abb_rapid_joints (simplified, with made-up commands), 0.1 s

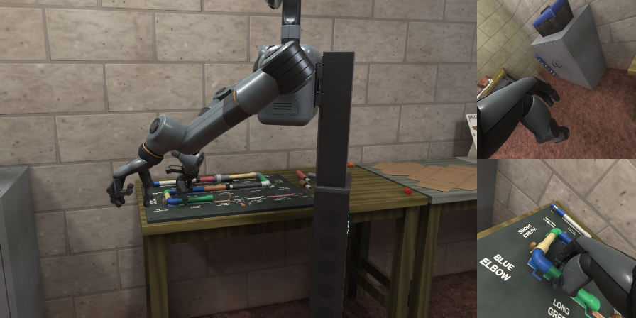R joints 63 17 -92 77 -139 92 -42, 454 -12 28, 1 0 -100, 59 -81 1, 16, tips 13 27 123, 25 61 124, 6 60 125, -14 43 56. L joints -59 83 17 128 30 -31 58, 385 454 184, 0 1 -100, -99 -14 0, 56, tips 16 -11 123, 27 -83 124, 6 -83 124, -13 -40 67. Torso joints 782. Base. Camera -178 1362 543, 28 -93 -23, -96 -28 0
T_ROB_R: MoveAbsJ [63.0,16.9,-92.3,76.7,-139.4,92.0,-42.1], v10, fine, tool0;
T_ROB_R: g_MoveTo 16.4;
T_ROB_R: Set_thumb [13.2,27.2,123.1];
T_ROB_R: Set_index [24.7,60.5,124.5];
T_ROB_R: Set_middle [5.6,59.8,124.9];
T_ROB_R: Set_ring [-13.6,43.1,56.3];
T_ROB_L: MoveAbsJ [-59.4,82.5,17.4,128.1,30.0,-31.0,57.7], v10, fine, tool0;
T_ROB_L: g_MoveTo 56.0;
T_ROB_L: Set_thumb [16.4,-10.8,123.1];
T_ROB_L: Set_index [26.9,-83.3,124.2];
T_ROB_L: Set_middle [5.6,-83.4,124.3];
T_ROB_L: Set_ring [-13.1,-40.1,66.7];
Set_torso [781.8];
Set_base [0.0,0.0,0.0];

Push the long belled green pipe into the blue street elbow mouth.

T_ROB_R: MoveAbsJ [63.2,17.1,-92.3,77.0,-139.3,92.2,-42.0], v20, fine, tool0;
T_ROB_R: g_MoveTo 18.2;
T_ROB_R: Set_thumb [14.2,26.2,123.1];
T_ROB_R: Set_index [24.7,61.5,124.5];
T_ROB_R: Set_middle [5.6,61.8,124.9];
T_ROB_R: Set_ring [-13.5,43.2,56.2];
T_ROB_L: MoveAbsJ [-59.8,82.4,17.8,128.2,30.2,-30.8,57.4], v20, fine, tool0;
T_ROB_L: g_MoveTo 56.4;
T_ROB_L: Set_thumb [16.3,-10.7,123.1];
T_ROB_L: Set_index [27.3,-83.3,124.3];
T_ROB_L: Set_middle [5.6,-83.7,124.3];
T_ROB_L: Set_ring [-13.1,-40.1,66.8];
